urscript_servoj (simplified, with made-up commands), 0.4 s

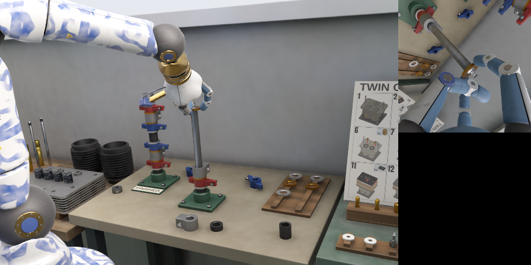R joints 11 -8 -9 115 44 53 -77, 494 -11 1036, 58 40 -71, 58 41 70, 39, tips 0 29 102, 22 12 147, -25 14 149. Torso joints 380. Base. Camera -173 -727 1268, 66 69 -28, 70 -71 -9
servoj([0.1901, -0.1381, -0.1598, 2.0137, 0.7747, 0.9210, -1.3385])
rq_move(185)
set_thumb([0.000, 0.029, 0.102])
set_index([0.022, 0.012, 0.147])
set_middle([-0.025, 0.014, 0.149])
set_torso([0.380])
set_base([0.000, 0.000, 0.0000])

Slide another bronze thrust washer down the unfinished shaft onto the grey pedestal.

servoj([0.1800, -0.1100, -0.1731, 2.1016, 0.8457, 0.8441, -1.4498])
rq_move(212)
set_index([0.014, 0.011, 0.145])
set_middle([-0.016, 0.012, 0.146])
